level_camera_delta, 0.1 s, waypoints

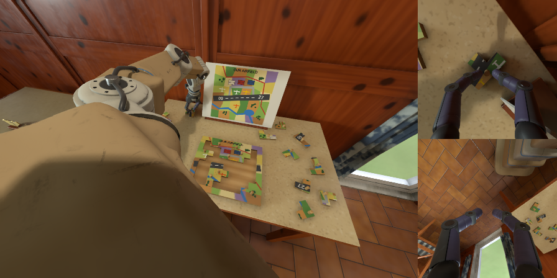R 434 296 -217, 0 100 0, -51 0 86, 18, tips 0 -17 146, 0 17 147. L -105 579 702, -17 96 22, 80 0 60, 17, tips 0 17 146, 0 -16 146. Base. Head 59 51. Camera 614, 0 78 62, 100 0 0

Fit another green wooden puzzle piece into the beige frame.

R500500500500500500501t500500500i500500500 L500507500500500500499t500499500i500500500 B500500500 E499500
